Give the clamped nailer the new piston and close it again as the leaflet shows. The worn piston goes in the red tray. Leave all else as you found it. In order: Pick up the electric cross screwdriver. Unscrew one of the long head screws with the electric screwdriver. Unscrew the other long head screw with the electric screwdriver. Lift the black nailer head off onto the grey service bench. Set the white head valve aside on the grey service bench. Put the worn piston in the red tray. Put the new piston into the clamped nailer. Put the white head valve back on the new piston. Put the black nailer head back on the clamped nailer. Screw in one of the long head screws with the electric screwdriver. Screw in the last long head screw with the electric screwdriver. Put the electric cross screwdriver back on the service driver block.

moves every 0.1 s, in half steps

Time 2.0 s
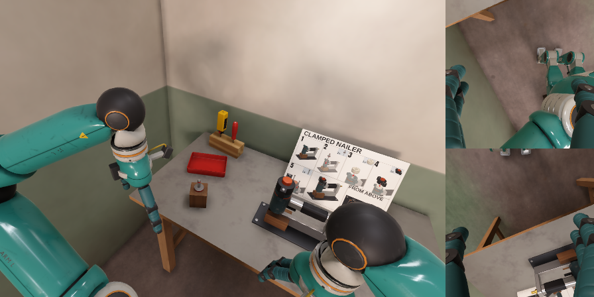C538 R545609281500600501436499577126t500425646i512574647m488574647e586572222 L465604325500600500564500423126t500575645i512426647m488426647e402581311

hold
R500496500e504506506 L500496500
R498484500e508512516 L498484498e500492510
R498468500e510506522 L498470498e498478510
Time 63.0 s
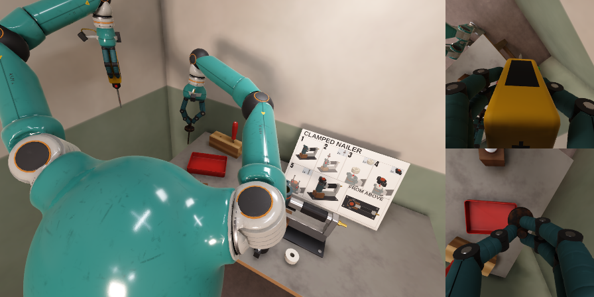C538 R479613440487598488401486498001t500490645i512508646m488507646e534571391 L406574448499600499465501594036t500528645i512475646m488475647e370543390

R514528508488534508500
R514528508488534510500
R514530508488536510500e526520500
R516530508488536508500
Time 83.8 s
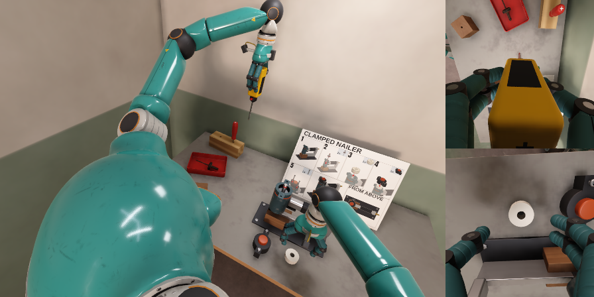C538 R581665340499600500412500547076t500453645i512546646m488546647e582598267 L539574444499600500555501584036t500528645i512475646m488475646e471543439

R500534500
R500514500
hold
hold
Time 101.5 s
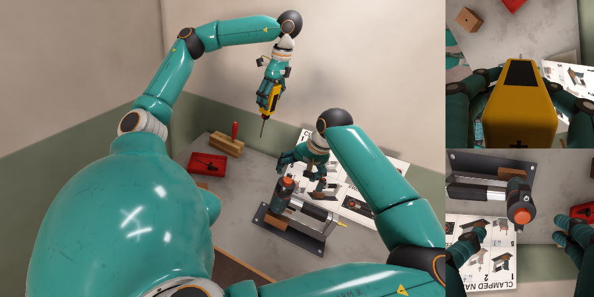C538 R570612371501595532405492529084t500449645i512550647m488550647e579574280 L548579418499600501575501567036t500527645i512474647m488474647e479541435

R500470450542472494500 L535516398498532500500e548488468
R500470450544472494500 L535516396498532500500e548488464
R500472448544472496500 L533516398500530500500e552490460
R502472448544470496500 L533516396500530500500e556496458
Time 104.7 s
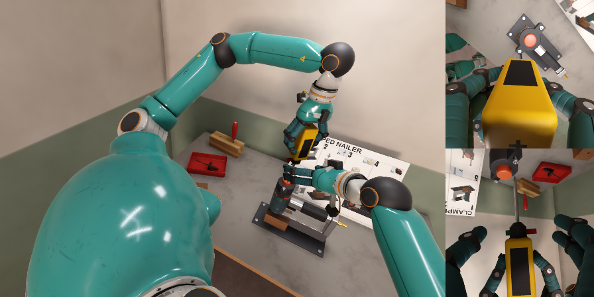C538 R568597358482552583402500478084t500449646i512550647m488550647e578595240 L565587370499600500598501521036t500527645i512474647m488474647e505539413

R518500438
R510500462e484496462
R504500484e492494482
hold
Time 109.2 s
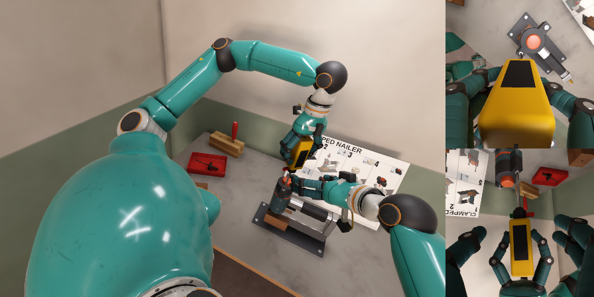C538 R570597349482552583402501478084t500449646i512550647m488550647e574595231 L564597370498600500597502523036t500527644i512473647m488474647e507542415

hold
Li500522493
hold
hold
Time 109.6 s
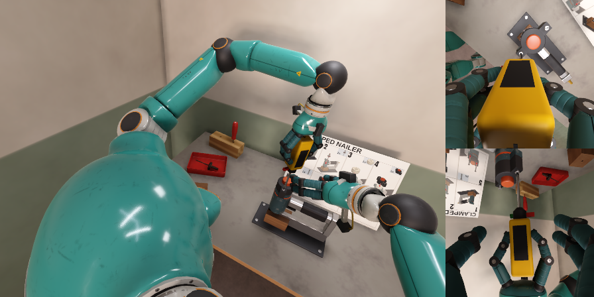C538 R570597349482552583402500478084t500449646i512550647m488550647e574595231 L564597370498600500597502524036t500526644i512473647m488474647e507542415

L502516502
hold
hold
L502496502
L504476506
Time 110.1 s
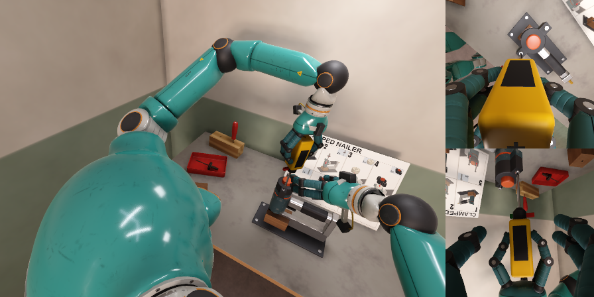C538 R570597349482552583402500478084t500449646i512550647m488550647e574595231 L565596370497600500597503523036t500527645i512473647m488474647e507542415

L512458524
R500498502 L522444542
R504500514 L530448562
R514506530 L536484574
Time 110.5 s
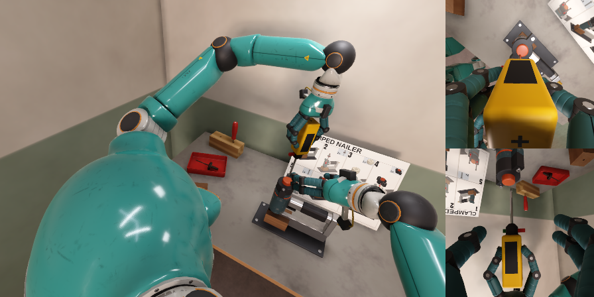C538 R571597350482552583402501478084t500449646i512550647m488550647e575595232 L570588380498600500598502522036t500527645i512474647m488474647e507542415

R526506544 L534496566
R530504552 L524498544
R526502552 L510498518502500498500
R524500550 L502498504
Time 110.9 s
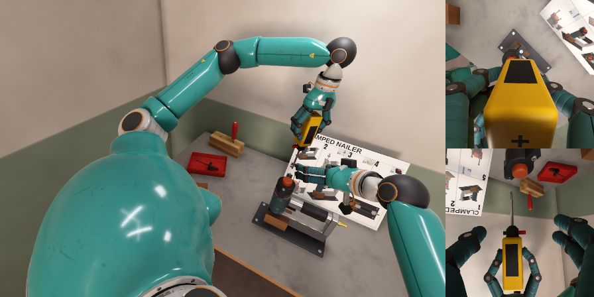C538 R577597361481553583402500478084t500449646i512550647m488550647e579596243 L574587388498600500598502521036t500527645i512474647m488474647e508544416

R522500540
R518502530
R510502516
hold
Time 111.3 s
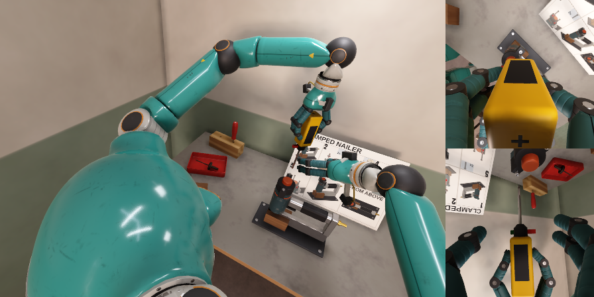C538 R580597367481552583402500478084t500449646i512550647m488550647e580596250 L574587388498600500598502522036t500527645i512474647m488474647e508544416

hold
hold
L500514500
L500528500502500500500i500520493
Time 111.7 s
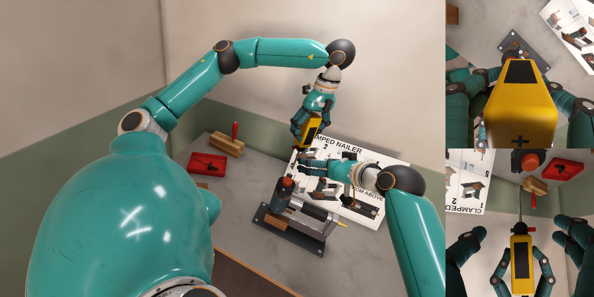C538 R580597367482552583402500478084t500449646i512550647m488550647e580596250 L574589388498600501598501522036t500527645i512474647m488474647e508544416

L500528500
L500520500502500498500
L500518500
L500518500500500500500
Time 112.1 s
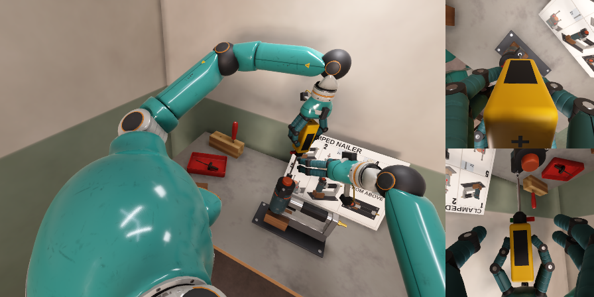C538 R580597367482552583402500478084t500449646i512550647m488550647e580596250 L574594388499600502598500522036t500527645i512474647m488474647e508546418

L500518500
L500516500e502500500
L500516500
hold
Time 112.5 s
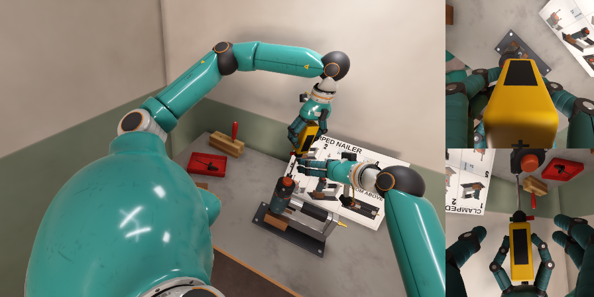C538 R580597367482552583402500478084t500449646i512550647m488550647e580597250 L574595388500600502598500522036t500527645i512474646m488475647e507545418

hold
hold
hold
L500516502
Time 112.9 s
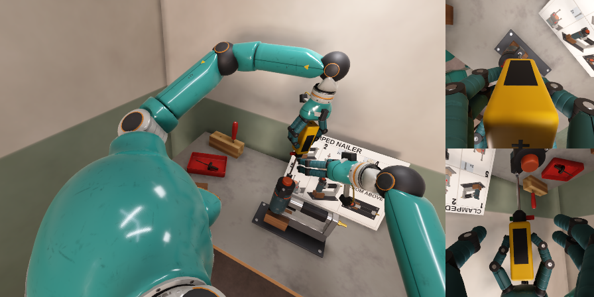C538 R580597367482552583402500478084t500449646i512550647m488550647e581597250 L574595388500600502598500522036t500527645i512474646m488475647e507546418

hold
hold
L500516502
hold
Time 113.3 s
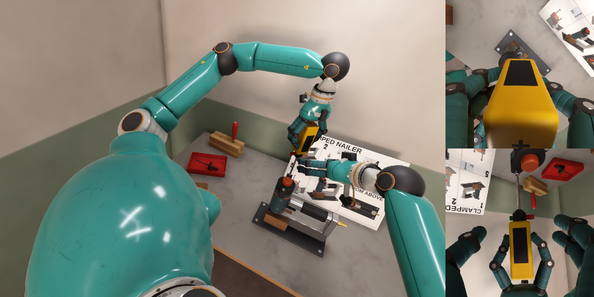C538 R580597367482552583402500478084t500449646i512550647m488550647e581597250 L574595388500600502598500522036t500527645i512474646m488475647e507546418

hold
hold
L500516502
hold
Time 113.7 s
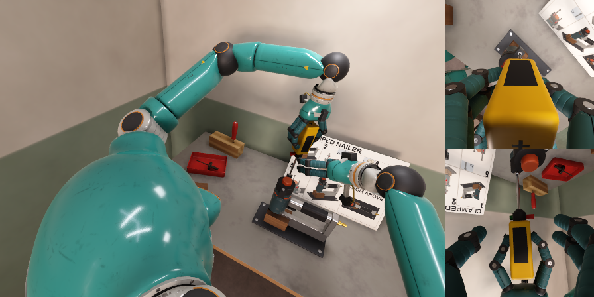C538 R580597367482552583402500478084t500449646i512550647m488550647e581597250 L574595388500600502598500522036t500527645i512474646m488475647e507546418

L500516502
Li500519495
L500516502
hold
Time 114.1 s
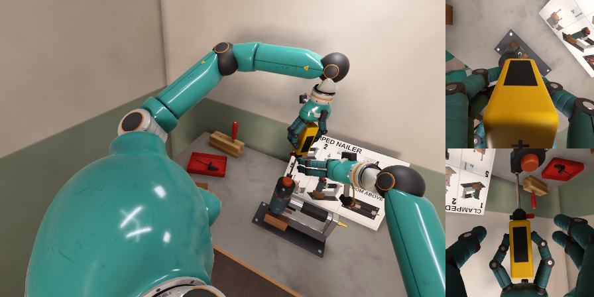C538 R580597367482552583402500478084t500449646i512550647m488550647e581597250 L574596388500600502598500522036t500527645i512474646m488475647e507546418

L502516502
hold
L500516502
hold
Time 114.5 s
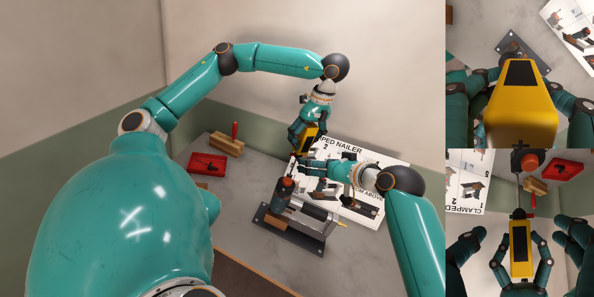C538 R580597367482552583402500478084t500449646i512550647m488550647e581597250 L574596388500600502598500522036t500527645i512474646m488475647e508546418

L500516502
hold
L500516502
hold
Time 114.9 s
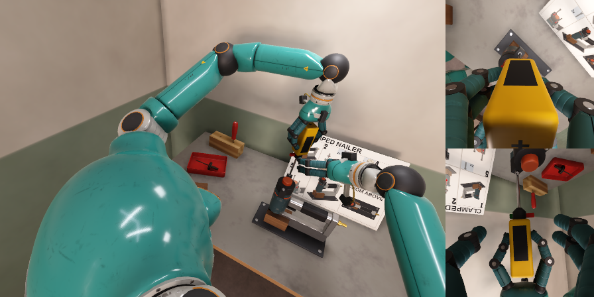C538 R580597367482552583402500478084t500449646i512550647m488550647e581597250 L574596388500600502598500522036t500527645i512474646m488475647e507546418

hold
hold
L502516502
hold
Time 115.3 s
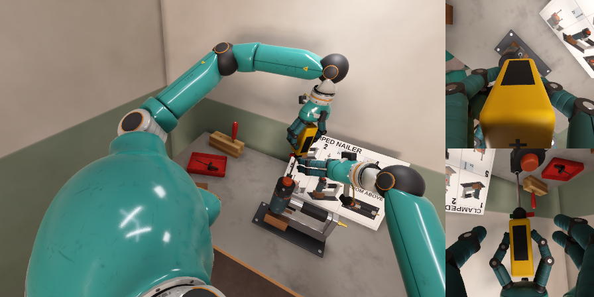C538 R580597367482552583402500478084t500449646i512550647m488550647e581597250 L574596388500600502597500522036t500527645i512473647m488475647e507546418

L502516502
Li500522494
hold
hold
L502504500
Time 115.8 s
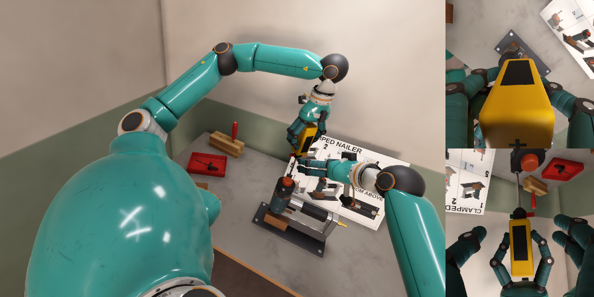C538 R580597367482552583402500478084t500449646i512550647m488550647e581597250 L574596388500600501597500524036t500527645i512472647m488475647e507546418

L502490500
L502468500
L500446498
L498438498
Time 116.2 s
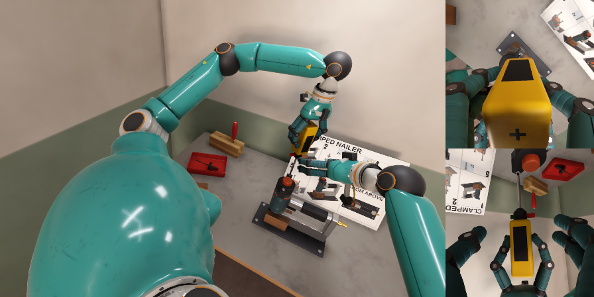C538 R580597367482552583402500478084t500449646i512550647m488550647e581597250 L575592388499600502597501523036t500527645i512473648m488475647e508545417

L496456496
L500494500
hold
L502500500
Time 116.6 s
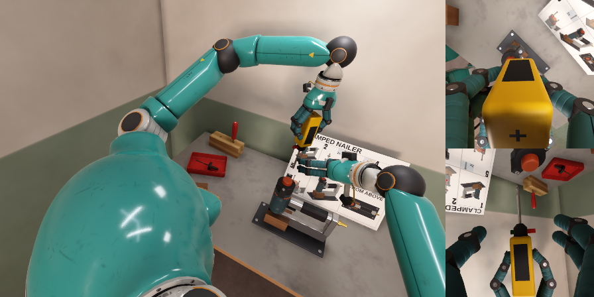C538 R580597367482552583402500478084t500449646i512550647m488550647e581597250 L574587388499600502598501522036t500527645i512473647m488475647e507543415

hold
hold
hold
L500502502
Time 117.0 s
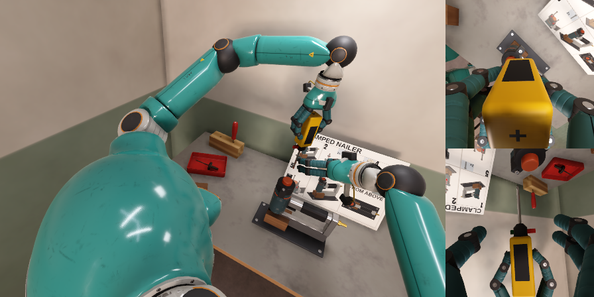C538 R580597367482552583402500478084t500449646i512550647m488550647e581596250 L574586388499600502598500522036t500527645i512473647m488475647e507543415

L500502502
hold
hold
R496504518e502496512
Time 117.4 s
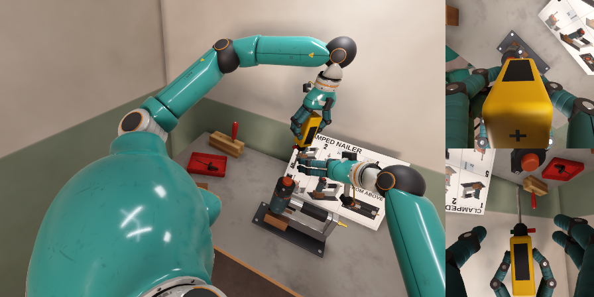C538 R580597367482552583402500478084t500449646i512550647m488550647e581597250 L574587388499600502598501522036t500527645i512473647m488475647e507543415

R492510538e506496532
R488514562e508500552
R486516574e506502566
R490512564
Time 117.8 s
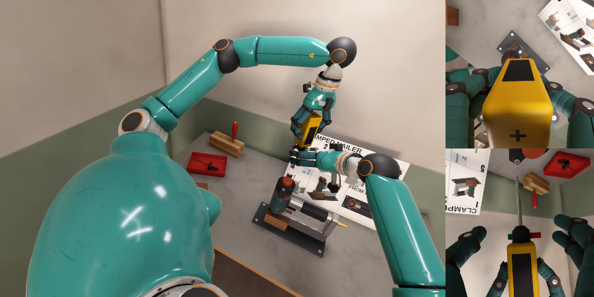C538 R577600380481553583402500478084t500449646i512550647m488550647e582596260 L574587388499600502598501522036t500527645i512473647m488475647e507543415

R500508544
R514506524
R524502512
R524500508
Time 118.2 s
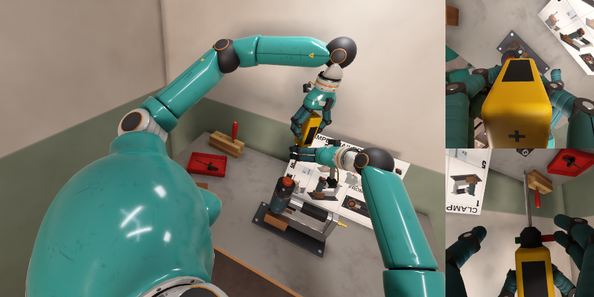C538 R580601385481552583402500478086t500449646i512550647m488553647e582597267 L574587388499600502598500522036t500527645i512473648m488475647e507543415

R522500506
R514500504m500495500
R504500500m500494500
R486500494m500495500
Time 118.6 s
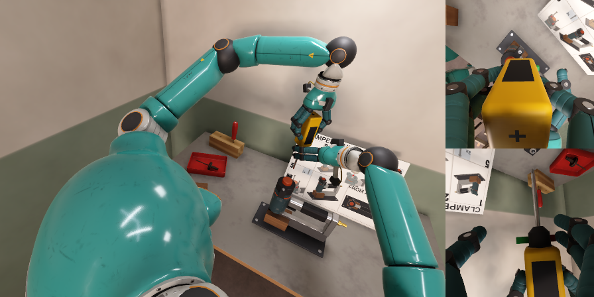C538 R582600386482552583402500478086t500449646i512550647m488552646e582597268 L574587388499600502598500522036t500527645i512473648m488475647e507543415

R474500486m500495501
R478496470
R490492452m500500501
R500486434m500501500e498494436
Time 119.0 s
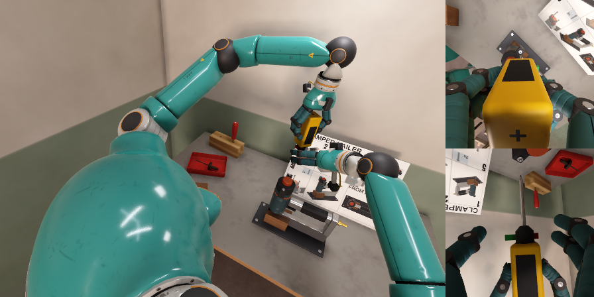C538 R579599378482552583402500479084t500448646i512550647m488549647e582597262 L574587388499600502598501521036t500527645i512473647m488475647e507543415

R506486426e494492430
R506488440
R504492462
R502498484
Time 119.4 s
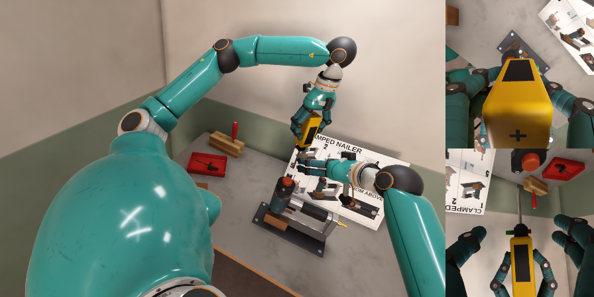C538 R580597367482552583402500479085t500448646i512550647m488549647e581596250 L574587388499600502598501522036t500527645i512473647m488475647e507543415

hold
hold
hold
R504500478 L498480502
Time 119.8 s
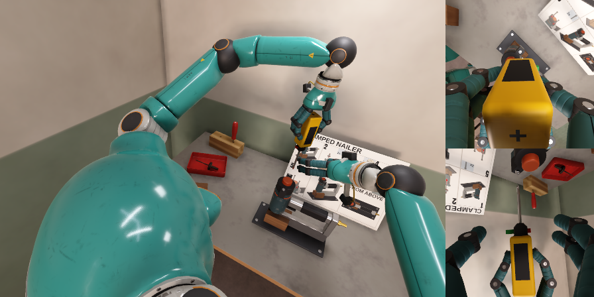C538 R580597367482552583402500478085t500448646i512550647m488549647e580596250 L574587388499600502598501522036t500527645i512473647m488475647e507543415

R510500454 L496466508500498500500
R514500434 L486472522500494500500
R516502424 L474490542502492500500
R516500420 L462510568502488500500
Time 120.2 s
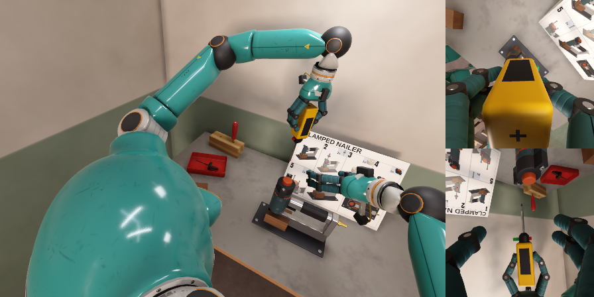C538 R583597352482552583402500479085t500448646i512550647m488549647e577597239 L570583395499600502597500526036t500527645i512473647m488475647e504542418

R516500424e474496434 L454524584500484500500
R512500440 L450532592500482500500e438514564
R508500458 L450534592500482500500e436514558
R504500478 L450532590500482500500e436516552
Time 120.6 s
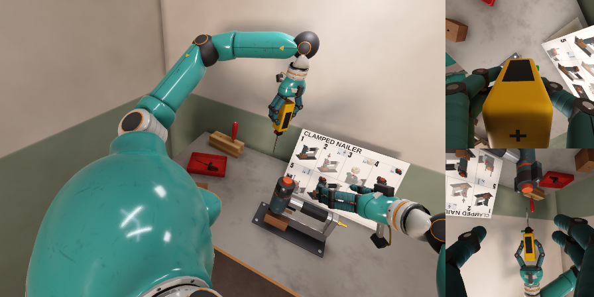C538 R586597340482552583402501478085t500448646i512550647m488549647e573596227 L560590414499600502592500538036t500527645i512473647m488475647e491544431

L450534590500482502500e438522548
L450532590500482500500e440520542
L450534592500482500500
L448532590500482500500
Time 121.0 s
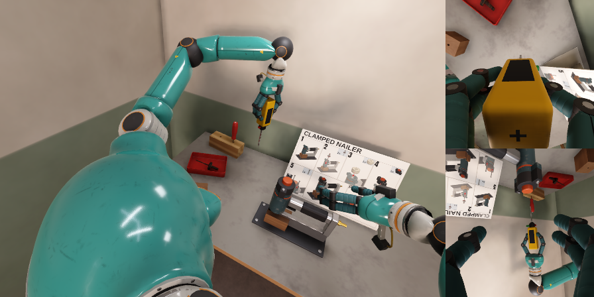C538 R586597340482552583402500478085t500448646i512550647m488549647e572596227 L549598434499600501586500551036t500527645i512473647m488475647e478549441

R500500500 L448532588500484502500
L450534588500484502500
L450534590502482500500
L450532590502482500500
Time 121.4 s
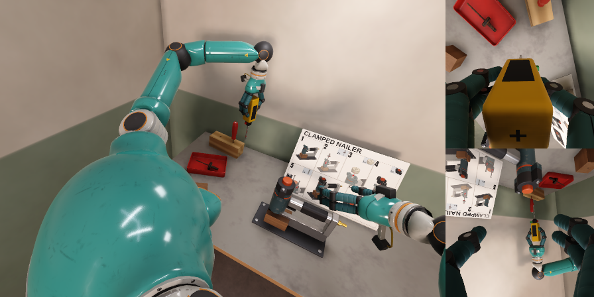C538 R586597340482552583402500478085t500448646i512550647m488549647e572596227 L539605450498600501580501560036t500527645i512473647m488475647e466555446

L450532590500482500500e460516512
L450534590500482500500e462516510
L448532590502482500500e466514508
L448534590502482500500
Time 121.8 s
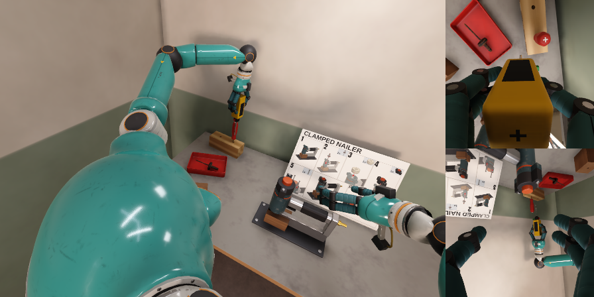C538 R586597340482552583402500478085t500448646i512550647m488549647e572597227 L527613472498600501570500571036t500527645i512473647m488475647e458559449

L450532588500484500500
L450534588500484500500
L450534586500482500500
L458538574502484500500
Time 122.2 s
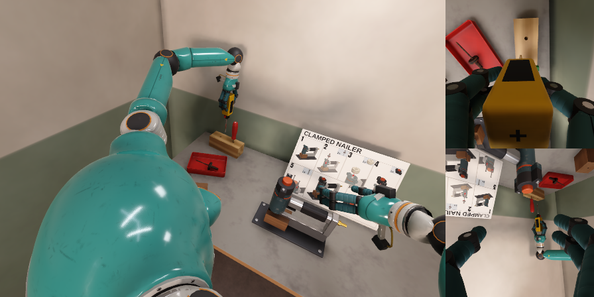C538 R586597340482552583402500478085t500448646i512550647m488549647e572596227 L516621491498600500560501580036t500527645i512473647m488475647e455563450

L468542558502488500500
L482538534
L492530512
L500516502
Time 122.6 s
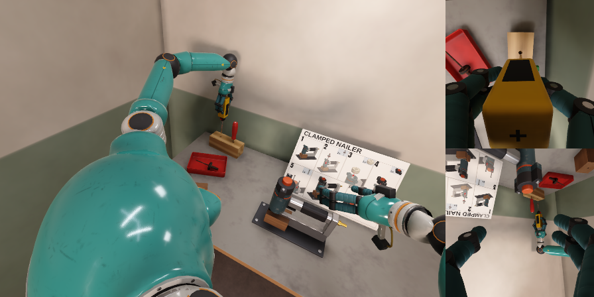C538 R586597340482552583402500478085t500448646i512550647m488549647e572596227 L513629497498600501558500582036t500527645i512473647m488475647e455566451

hold
hold
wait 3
L498496498
hold
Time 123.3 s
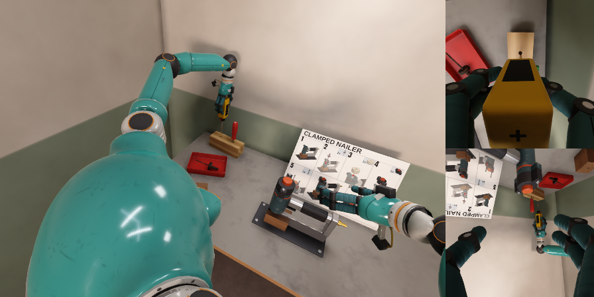C538 R586597340482552583402500478085t500448646i512550647m488549647e572596227 L513629497498600501558500582036t500527645i512473647m488475647e455566451

L500496500
hold
hold
L500508500498498502500
L500520502498498504500
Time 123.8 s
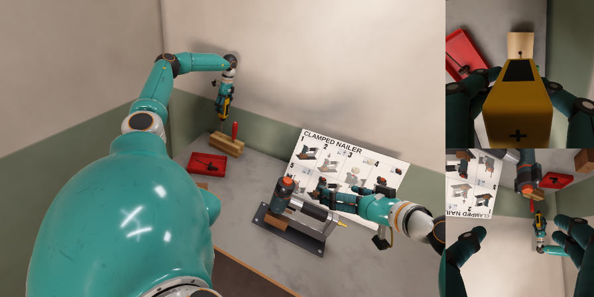C538 R586597340482552583402500478085t500448646i512550647m488549647e572596227 L513629497498600501557500582036t500527645i512473647m488475647e455566451

L500526502
L500524502
L500528500
L500536500
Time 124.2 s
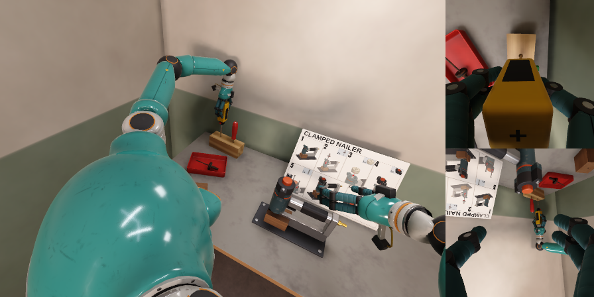C538 R586597340482552583402500478085t500448646i512550647m488549647e572596227 L513635498496600500557502582036t500527645i512473647m488475647e457568452

L500546500
L500550500e508508502
L500542498
L500528500
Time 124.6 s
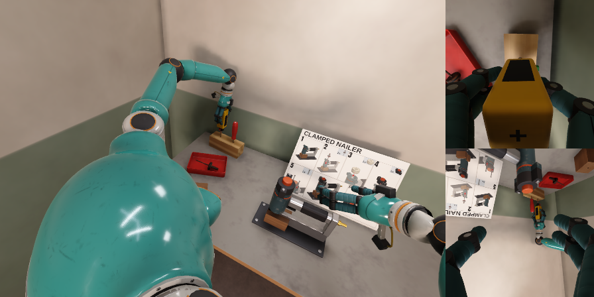C538 R586597340482552583402501478085t500448646i512550647m488549647e572596227 L513645498496600500557502582036t500527645i512473647m488475647e458570452

L500524498500502500500
L500516500
hold
L500500500
